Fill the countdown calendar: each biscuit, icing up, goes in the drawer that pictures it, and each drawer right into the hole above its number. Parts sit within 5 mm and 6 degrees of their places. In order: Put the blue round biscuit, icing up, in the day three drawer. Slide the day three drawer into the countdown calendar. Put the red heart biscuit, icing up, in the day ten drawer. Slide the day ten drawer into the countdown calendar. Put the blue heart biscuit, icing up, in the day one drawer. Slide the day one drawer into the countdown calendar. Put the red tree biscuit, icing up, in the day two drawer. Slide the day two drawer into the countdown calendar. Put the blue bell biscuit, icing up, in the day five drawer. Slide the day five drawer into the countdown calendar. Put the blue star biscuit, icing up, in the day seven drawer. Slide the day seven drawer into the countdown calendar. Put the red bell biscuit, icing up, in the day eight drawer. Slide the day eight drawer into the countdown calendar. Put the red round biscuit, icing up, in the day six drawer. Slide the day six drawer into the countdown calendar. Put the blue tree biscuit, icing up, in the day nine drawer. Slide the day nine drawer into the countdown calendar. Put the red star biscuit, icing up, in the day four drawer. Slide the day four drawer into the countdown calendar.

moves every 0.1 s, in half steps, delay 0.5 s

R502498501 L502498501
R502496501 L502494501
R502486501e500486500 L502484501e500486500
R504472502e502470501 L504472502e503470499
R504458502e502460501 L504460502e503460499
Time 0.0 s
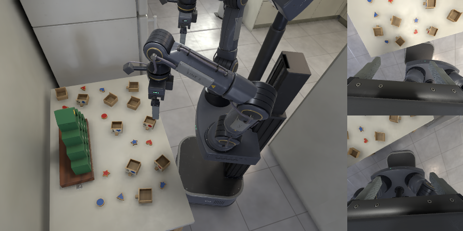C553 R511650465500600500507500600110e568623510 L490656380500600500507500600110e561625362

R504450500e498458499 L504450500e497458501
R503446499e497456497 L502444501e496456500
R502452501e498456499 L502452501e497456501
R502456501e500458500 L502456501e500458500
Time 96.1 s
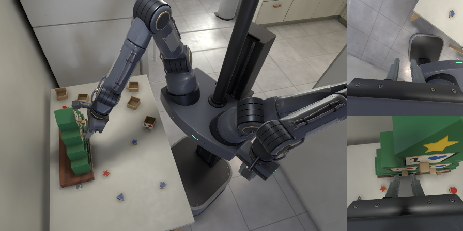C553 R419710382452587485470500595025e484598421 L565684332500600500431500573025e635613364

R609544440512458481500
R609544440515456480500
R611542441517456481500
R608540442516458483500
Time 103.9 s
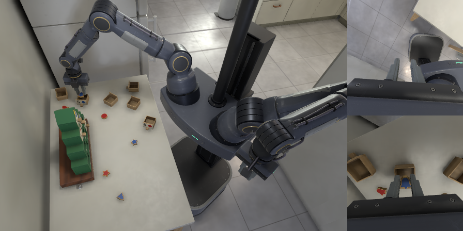C553 R386743463500600499600500503023e436625456 L565684332500600500431500573025e635613364

R502510501498500499503
R502502501
hold
hold
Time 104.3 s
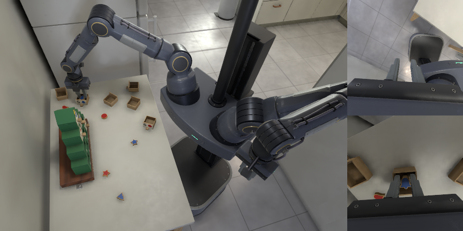C553 R386749463500600500600500501023e434629455 L565684332500600500431500573025e635613364

hold
hold
hold
R502490501
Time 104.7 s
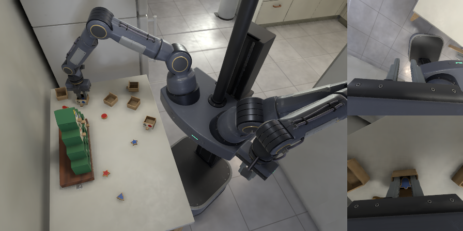C553 R386753463500600500600500501023e432632456 L565684332500600500431500573025e635613364

R502480501
R502468501
R501462498500500500540
R502466494500500500540
R503474493500500500540
R501482492500500500540
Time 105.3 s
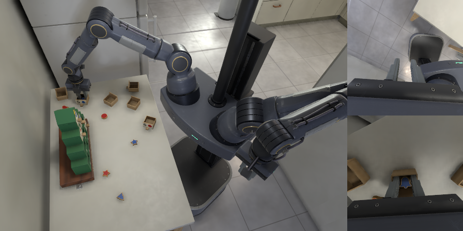C553 R386752463500600500600500501026e433631456 L565684332500600500431500573025e635613364

R500488491500500500533
R501496494
R502504496
R503512499
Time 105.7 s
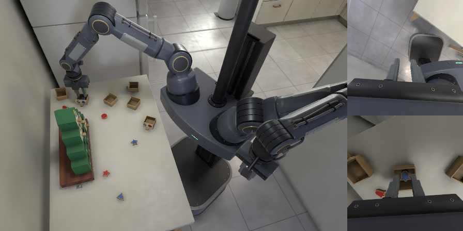C553 R386745462500600500600500501026e435627455 L565684332500600500431500573025e635613364

R503520499
R502526501
R502530501
R502526501
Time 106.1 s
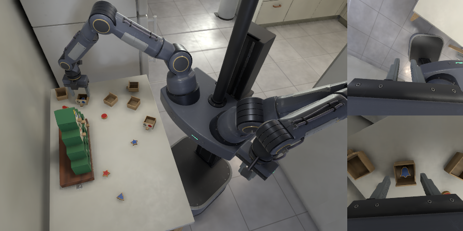C553 R386743460500600500600500501068e436625454 L565684332500600500431500573025e635613364

R502518501
hold
R502500501
R502498501499500502481
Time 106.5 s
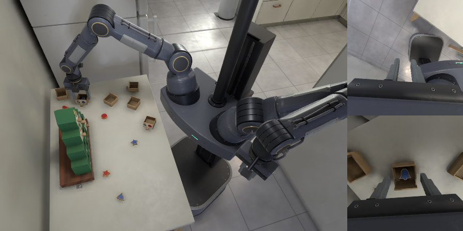C553 R386748460500600500600500501068e435628454 L565684332500600500431500573025e635613364

hold
hold
hold
hold
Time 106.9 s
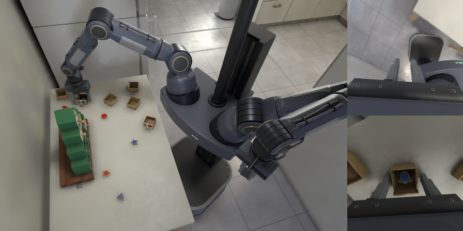C553 R386752460500600500600500501068e433631454 L565684332500600500431500573025e635613364

hold
hold
hold
R502496501500498500500
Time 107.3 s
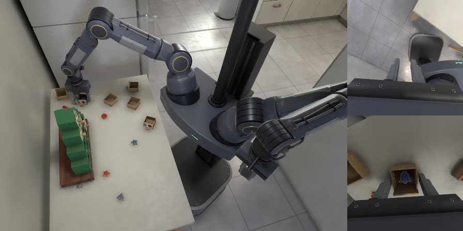C553 R386752460500600499600500501055e433631454 L565684332500600500431500573025e635613364

R502492501500492500500
R500488500500478500500
R500488500500462500500
R499492502500448500500
R499498502500442500500
R500498500500440500500
R498498499500438500500
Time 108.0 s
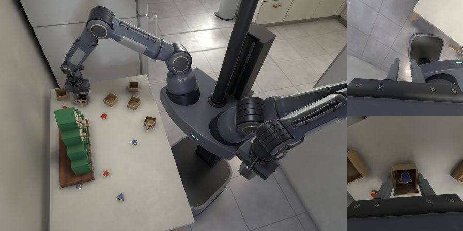C553 R386751460500600499600500506053e433630454 L565684332500600500431500573025e635613364

R498502499500448500500
R500506500499462502500
R501508503499478502500
R502506501500492500513
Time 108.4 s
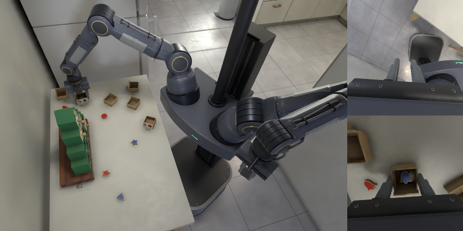C553 R385750460500600500590500544053e434629457 L565684332500600500431500573025e635613364

hold
hold
hold
hold
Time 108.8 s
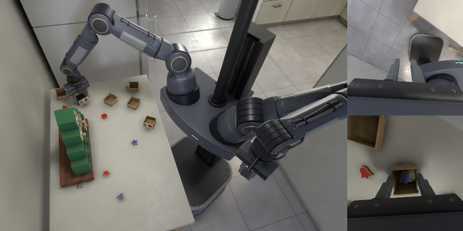C553 R385751460500600500569500572053e433630460 L565684332500600500431500573025e635613364

hold
hold
hold
R502494501
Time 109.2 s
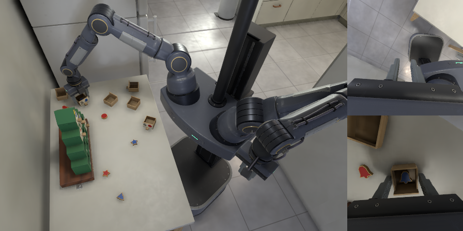C553 R385752460500600500568500573066e433631461 L565684332500600500431500573025e635613364

R502486501
R502472501
R502460501
R503452499501500503500
R505450498505500504464
R512460492514500513500
R520472485523500523500
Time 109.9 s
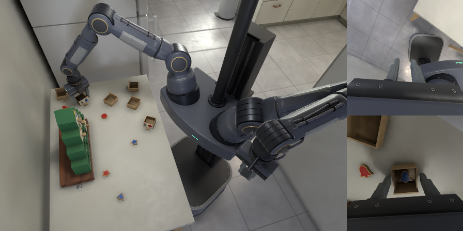C553 R385750460500600500568500573066e433630461 L565684332500600500431500573025e635613364

R527488477530500532500e538464407
R532498472534500537500e540482367
R528508475531500535500e541510341
R521514481525500528500e541538339
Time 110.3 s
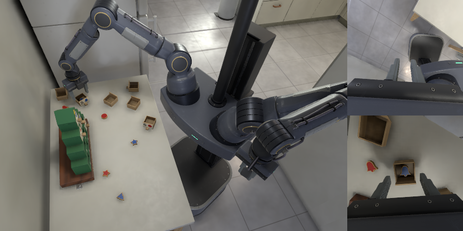C553 R385741459499600501568500573066e437623460 L565684332500600500431500573025e635613364

R513516490518500519500e531544383
R503514497509500510500e514534438
R501510503
hold
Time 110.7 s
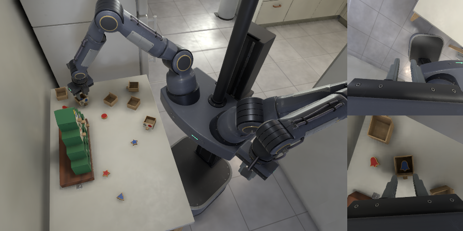C553 R390738455477595522568500573030e445616440 L565684332500600500431500573025e635613364

hold
hold
hold
hold
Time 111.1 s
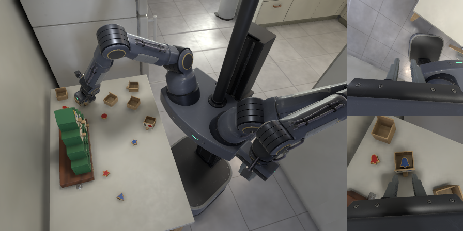C553 R393741452464587534568500573030e451623416 L565684332500600500431500573025e635613365

R501500503
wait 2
R498506504
R496514505
R493528506500502500500
R492538508500504500500
R495538507
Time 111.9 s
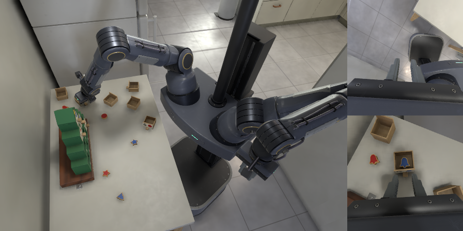C553 R393742452463587534568500573030e451624415 L565684332500600500431500573025e635613365

R498532504
R501522503
R499512502
R499504502
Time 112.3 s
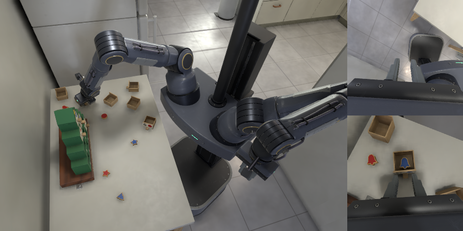C553 R392745453464587534569500573030e449627414 L565684332500600500431500573025e635613364

hold
hold
R502498501500500500477
hold
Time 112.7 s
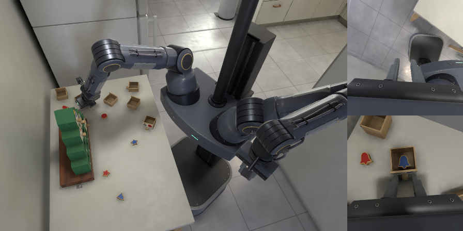C553 R391753453464587535569500572030e446634412 L565684332500600500431500573025e635613365

hold
R501500503
hold
hold
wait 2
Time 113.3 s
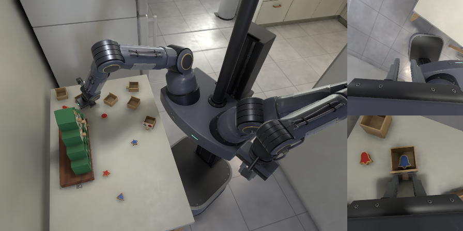C553 R391753453464587535569500572026e446635412 L565684332500600500431500573025e635613365

R501492503
R502480501
R502462501
R505450498
R517440486502492501500
R532438472503484499500
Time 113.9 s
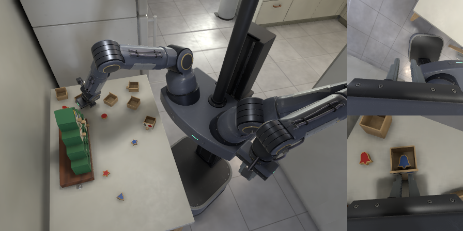C553 R391753453464587535569500572013e446635412 L565684332500600500431500573025e635613365

R552444455504472495500
R570456443506464496500
R582464431503458499500
R588470423497456501500
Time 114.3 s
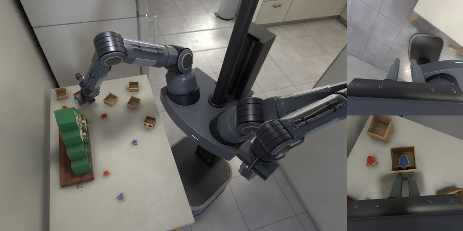C553 R392745453464587534569500572013e448628414 L565684332500600500431500573025e635613365

R590472419496454500500
R589474421496454500500
R584476417500452500500
R572480414504452500500
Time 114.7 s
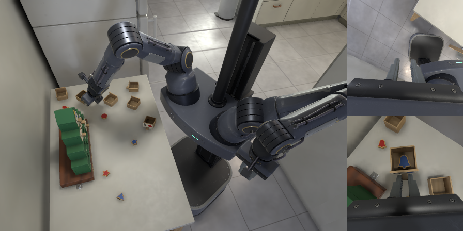C553 R404734442458586528551496586013e462616410 L565684332500600500431500573025e635613365

R557486409509452500500
R541492405507452499500
R517496416500460500500
R495500430492470499500e490500502
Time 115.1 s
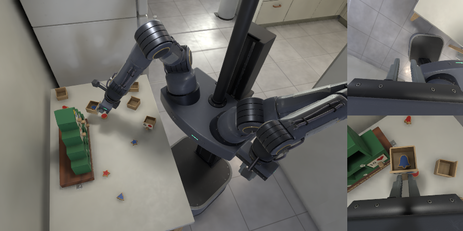C553 R424728424451587510518499598013e485609403 L565684332500600500431500573025e635613364

R480502450490482498500e471500502
R473502471493492497500e463500506
R478502486494496498500e470500504
R486502498e481502503
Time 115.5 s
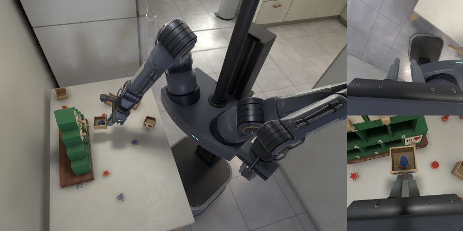C553 R435725404450587497482494598013e502606402 L565684332500600500431500573025e635613364

R493500501
hold
hold
hold
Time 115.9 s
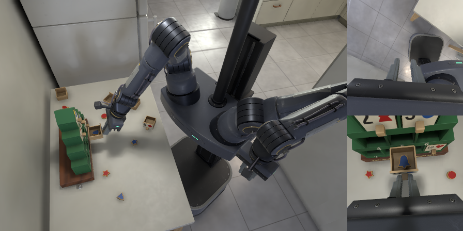C553 R431725394453587486471499596013e498606403 L565684332500600500431500573025e635613364

hold
hold
R500498504
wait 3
R497500503
R491500500
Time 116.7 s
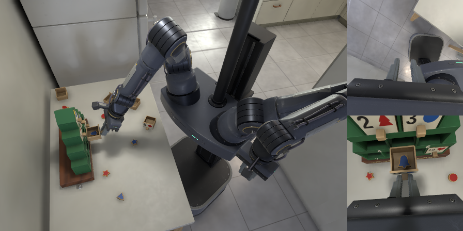C553 R429726393453587485470500595013e495606403 L565684332500600500431500573025e635613364

R482500497
R473500493
R465500491
R458500491
R459500489
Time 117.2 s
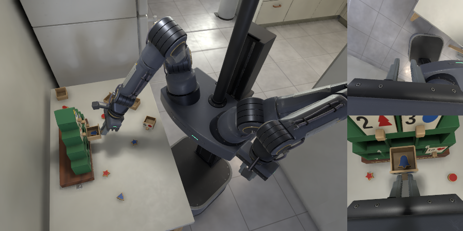C553 R429726394453587485470500595013e495606404 L565684332500600500431500573025e635613364

R461498490
R470498494
R476498496
R485498495
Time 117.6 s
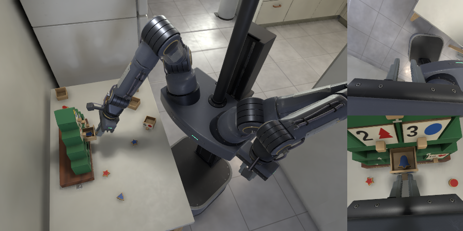C553 R424726392453587485470500595013e489606405 L565684332500600500431500573025e635613365

R492498499500500500512
hold
hold
hold
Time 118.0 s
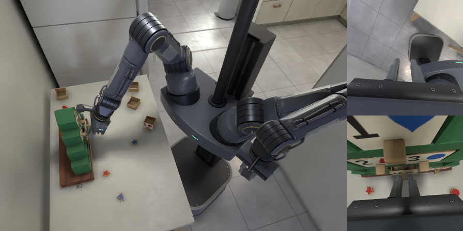C553 R415726389453587485470500596013e480607409 L565684332500600500431500573025e635613365

R499500502
hold
hold
hold
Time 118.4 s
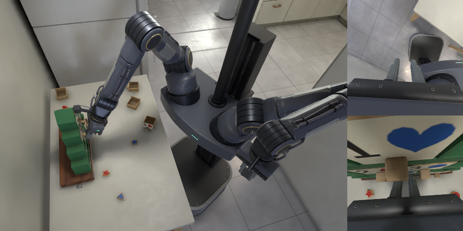C553 R413726389453587486470500595013e477607410 L565684332500600500431500573025e635613365

hold
R508496506
R518494510
R530490515499502502500
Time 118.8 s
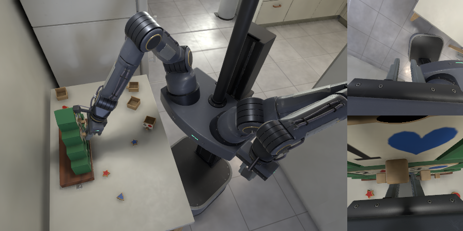C553 R413726388453587485470500595025e477607410 L565684332500600500431500573025e635613364

R540488524500508500535
R542488538500520500500
R536492557500536500500
R525496574500552500500
R515500587500566500500
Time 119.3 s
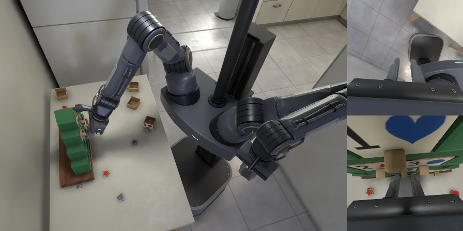C553 R415725389453587485471500596025e479607410 L565684332500600500431500573025e635613365

R512502592499572502500
R511502594501574503500
R511502594502574501500e487508494
R511502590500572500500
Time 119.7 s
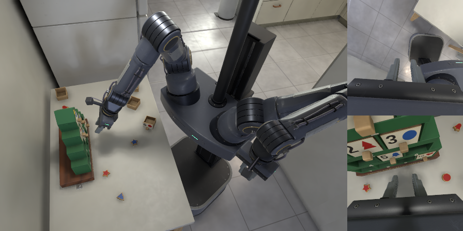C553 R424723399450587495490500599039e490605407 L565684332500600500431500573025e635613364

R514502593500574500500
R517502592502574501500
R516502590502574501500
R516502588500572500500
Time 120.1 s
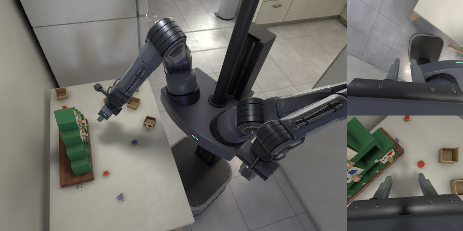C553 R426724416453586518536500593060e495607403 L565684332500600500431500573025e635613364

R517502586500572500500
R519502587503574499500
R519502582503572499500e433510530
R517502581500572500500e430510540
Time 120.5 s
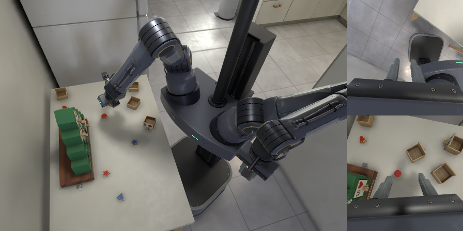C553 R429724435469586541580500560060e488608404 L565684332500600500431500573025e635613364

R517502581500572500500e432514540
R519502582501572498500e431518544
R517500577500572500500e432518551
R517502577502572501500e431522557
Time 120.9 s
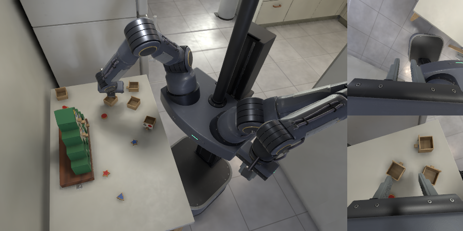C553 R433725456499585552600500502060e476610407 L565684332500600500431500573025e635613365

R517502577503572499500
R516502574501572498500
R515500576500574500500
R514502574500572500500
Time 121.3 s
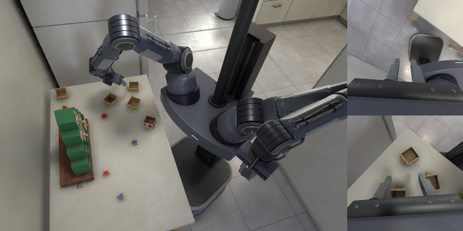C553 R437725473527585545586500449060e461613416 L565684332500600500431500573025e635613365

R512502573500572500500
R511502570500570500500
R509500565500564500500
R507502555500554500500
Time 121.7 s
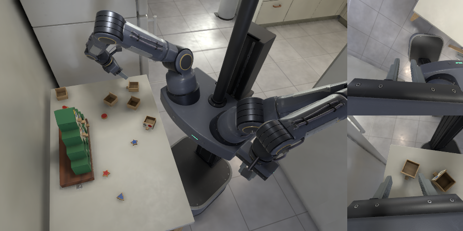C553 R440726490547585525546500411060e446619430 L565684332500600500431500573025e635613364

R507500540500540500500
R505500524500524500500
R502500510500512500500
hold
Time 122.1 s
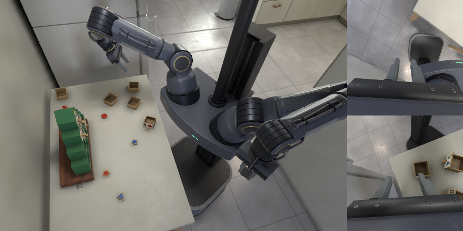C553 R443726505553584497494500400060e436626449 L565684332500600500431500573025e635613364

hold
hold
R502498501
hold
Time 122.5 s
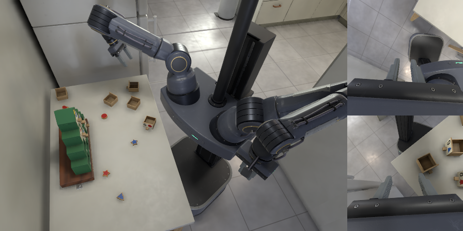C553 R444727513551584483468500405060e432632461 L565684332500600500431500573025e635613364

R503498499
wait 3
R504500486500496500475
R506502470501492503500
R509504443503486508500
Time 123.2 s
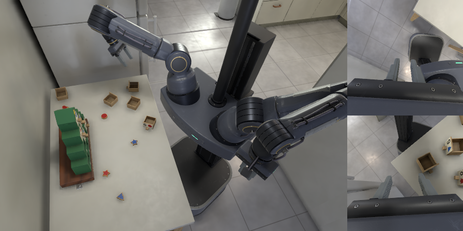C553 R444727512551584482468500405060e432632462 L565684332500600500431500573025e635613364

R514506419503480512500
R517508396504474515500
R519510382504470517500
R518510377501468518500
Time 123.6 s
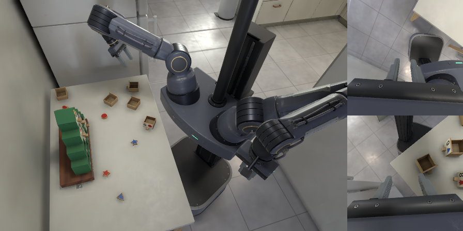C553 R444727511551584483469500405060e432631461 L565684332500600500431500573025e635613364

R517510376499468517500
R516510378499468517500
R518510379499470517500
R517510375497470518500
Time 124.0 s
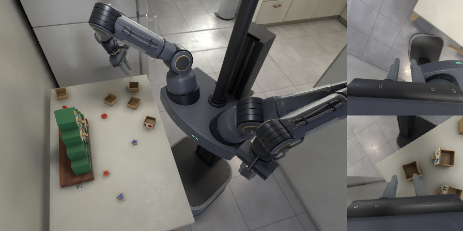C553 R446729491545589494485500401035e439622447 L565684332500600500431500573025e635612364

R516510378495470517500
R517510375493468517500
R518510373493468517500
R517510376493470517500
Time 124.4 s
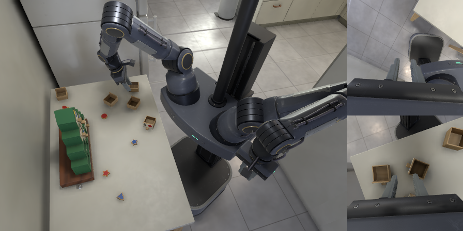C553 R449731468534594503507500400035e454611430 L565684332500600500431500573025e635612364

R515510376491470516500
R515510376489468515500
R515512385490472513500
R511518404491478511500
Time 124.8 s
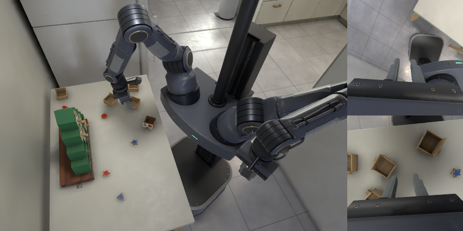C553 R453734437519598507533500406035e470606417 L565684332500600500431500573025e635612364

R508524427492482508500
R504522460496490505500
R503518484497494503500
R501508498
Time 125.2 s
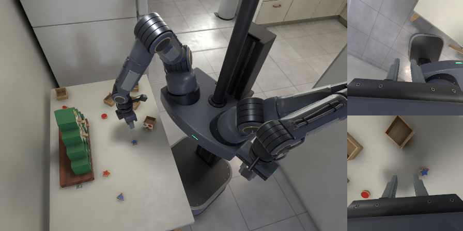C553 R456736413507600505552500414035e485606407 L565684332500600500431500573025e635612364

R499502502
hold
hold
hold
